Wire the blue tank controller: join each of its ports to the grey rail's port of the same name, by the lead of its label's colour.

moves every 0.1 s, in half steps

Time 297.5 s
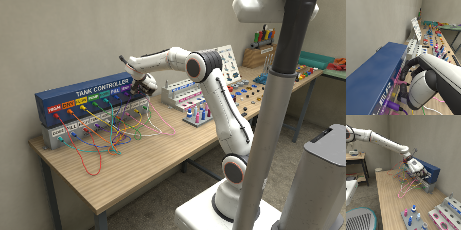C527 R461644591462586535569501573000t523553654i534580658m509564589r486561580l469559573e531564466

R499496497t499498499i492502499
R506500496t500497500i498502499
R512500490t500497500i499502499
R517502483t500498500
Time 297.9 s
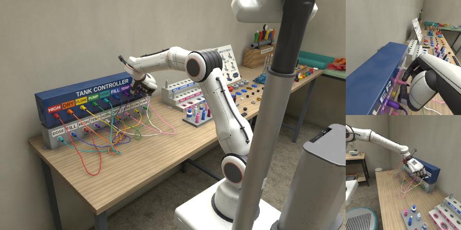C527 R461644590463586535568500574002t522551654i526583657m509564589r486561580l469559573e531563465

R520504482501502503500t500499500
R517504483
R511500489500502500500t501500500i500501500m500499503r500499502l500499502
Rm500499508r500496505l501497504
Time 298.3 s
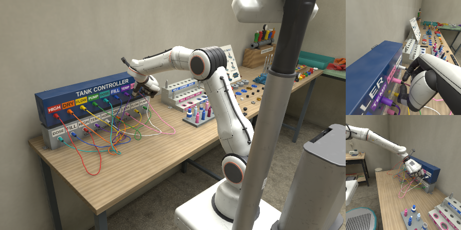C527 R465645587462585536568500573003t522549654i525584656m509564590r486561580l469559573e534561463

Rt502500500m500499508r500497509l501496506
Rm499500509r500500506l501498507
Rt501502501i500498500m499499509r500499509l501499508
Rt501504501i501495500r500499506
